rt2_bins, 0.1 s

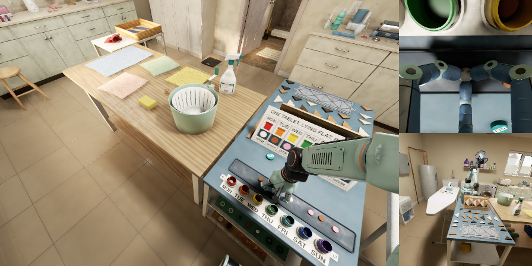R 404 138 9, -1 0 -100, 54 84 0, 14, tips 0 -15 132, 13 8 132, -13 8 132. Base. Camera 38 256 665, 51 38 -77, 60 -80 0

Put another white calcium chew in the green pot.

0 128 128 128 128 128 128 255 128 128 128 127 127 128 129 128 128 128 128 128
